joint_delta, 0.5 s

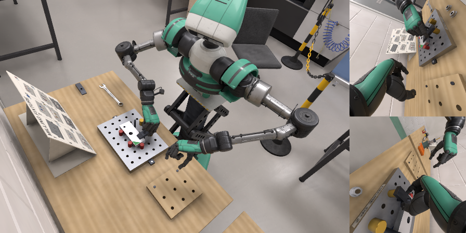R joints 65 36 -73 120 55 -58 -17, 418 52 76, 40 2 -92, 1 100 2, 16, tips 15 24 124, 15 64 125, 6 46 63, -10 43 56, -22 42 51. L joints 79 99 -82 129 104 -24 -58, 452 278 150, 57 2 -82, -35 91 -22, 32, tips 15 -14 124, 15 -79 125, 6 -44 74, -10 -40 66, -21 -39 60. Torso joints 273. Base. Camera 850 564 970, -51 -43 -75, -75 64 14

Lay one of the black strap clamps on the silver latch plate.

R532530544529558461509515t500489500i500515500m500499505r500499502l500499501 L500500501500498500502499t500499500i500500500m500500500r500500500l500500500 B500500500
